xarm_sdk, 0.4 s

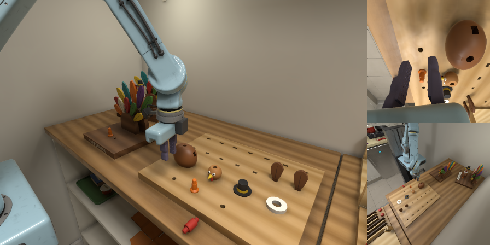R 468 -146 95, 0 0 -100, 98 22 0, 27. Base. Camera 145 -482 363, 69 62 -38, 66 -75 -1
arm.set_servo_cartesian([468.3, -145.8, 94.5, 179.9, -0.2, 102.8])
arm.set_gripper_position(315)
base.move(0.0, 0.0, 0.0)

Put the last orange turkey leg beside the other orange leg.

arm.set_servo_cartesian([463.6, -227.8, 86.1, 180.1, 0.0, 105.2])
base.move(0.0, -0.1, 0.0)
